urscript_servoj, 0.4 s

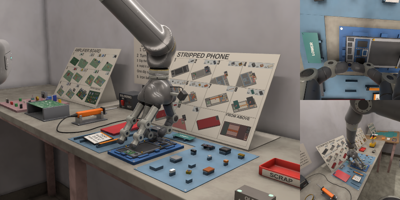R joints -56 63 -46 104 50 53 118, 550 184 19, -2 -1 -100, -92 -38 2, 6, tips 0 -16 158, 30 119 162, 0 13 160, -30 116 164. Torso joints 830. Base. Camera 204 -671 308, 35 92 -19, 94 -35 0
servoj([-0.9847, 1.1039, -0.8066, 1.8144, 0.8808, 0.9336, 2.0585])
rq_move(246)
set_thumb([0.000, -0.016, 0.158])
set_index([0.030, 0.119, 0.162])
set_middle([0.000, 0.013, 0.160])
set_ring([-0.030, 0.116, 0.164])
set_torso([0.830])
set_base([0.000, 0.000, 0.0000])

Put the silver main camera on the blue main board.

servoj([-0.9855, 1.1069, -0.8080, 1.8123, 0.8817, 0.9361, 2.0668])
rq_move(236)
set_thumb([0.000, -0.019, 0.158])
set_middle([0.000, 0.016, 0.160])
